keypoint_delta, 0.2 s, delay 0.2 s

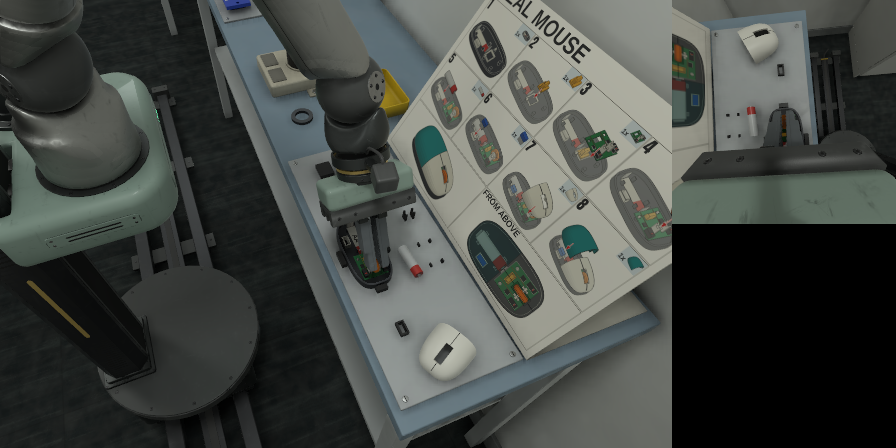R 57 515 325, 17 88 -45, -93 0 -36, 6. Camera 558, 1 80 59, 100 -1 0

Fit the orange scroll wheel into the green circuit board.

R500501500514499505486499494
